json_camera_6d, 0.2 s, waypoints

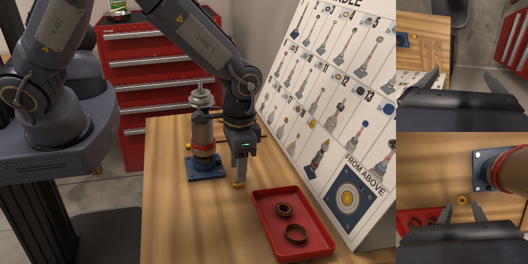R 93 87 683, 5 86 51, -13 -51 85, 46. L -20 -408 947, 5 86 52, -14 -51 85, 110. Base. Camera 481, -5 -85 -52
{"right": {"position": [0.093, 0.087, 0.683], "rotation": [-0.990, 0.111, -0.085, -0.129, -0.505, 0.853], "gripper": 0.046}, "left": {"position": [-0.020, -0.408, 0.947], "rotation": [-0.989, 0.115, -0.093, -0.139, -0.506, 0.851], "gripper": 0.110}, "base": [0.000, 0.000, 0.000]}

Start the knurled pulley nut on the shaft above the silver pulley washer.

{"right": {"position": [0.094, 0.104, 0.693], "rotation": [-0.990, 0.111, -0.088, -0.132, -0.506, 0.852], "gripper": 0.046}, "left": {"position": [-0.020, -0.408, 0.948], "rotation": [-0.989, 0.115, -0.093, -0.139, -0.506, 0.852], "gripper": 0.110}, "base": [0.000, 0.000, 0.001]}
